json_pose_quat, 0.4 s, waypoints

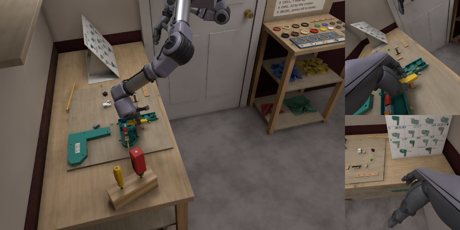R 222 -64 1049, -37 43 -82, 92 6 -39, 96, tips 15 -12 123, 26 105 124, 5 106 125, -16 106 122, -40 102 103. L 199 521 931, -15 -12 -98, -47 88 -4, 11, tips 15 -32 124, 22 -59 125, 5 -58 125, -12 -43 56, -28 -40 51. Base. Camera -216 1402 1846, 20 -71 -68, -97 -24 -4
{"right": {"position": [0.222, -0.064, 1.049], "rotation": [0.299, -0.686, -0.663, -0.019], "gripper": 0.096, "thumb": [0.015, -0.012, 0.123], "index": [0.026, 0.105, 0.124], "middle": [0.005, 0.106, 0.125], "ring": [-0.016, 0.106, 0.122], "little": [-0.040, 0.102, 0.103]}, "left": {"position": [0.199, 0.521, 0.931], "rotation": [0.088, 0.240, -0.966, 0.040], "gripper": 0.011, "thumb": [0.015, -0.032, 0.124], "index": [0.022, -0.059, 0.125], "middle": [0.005, -0.058, 0.125], "ring": [-0.012, -0.043, 0.056], "little": [-0.028, -0.040, 0.051]}, "base": [0.000, 0.000, 0.000]}

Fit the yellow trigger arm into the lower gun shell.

{"left": {"position": [0.200, 0.523, 0.925], "rotation": [0.171, 0.219, -0.958, 0.071], "gripper": 0.000, "thumb": [0.017, -0.052, 0.118], "index": [0.020, -0.051, 0.122], "middle": [0.005, -0.048, 0.121], "ring": [-0.012, -0.043, 0.055]}}
